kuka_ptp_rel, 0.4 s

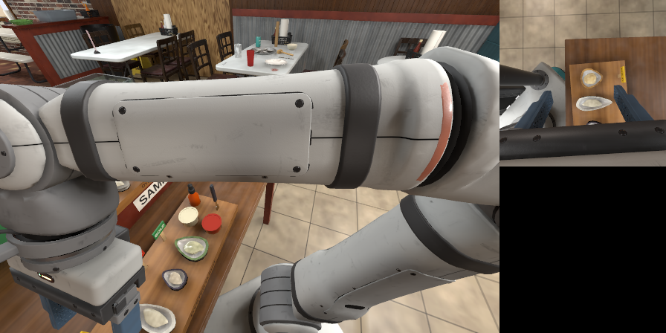R joints -61 -26 120 24 81 -80, 104 263 214, -31 27 -91, 67 75 -1, 86. Torso joints 261. Base. Camera -1 115 498, 67 -31 -68, -42 -91 0

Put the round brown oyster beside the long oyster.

END
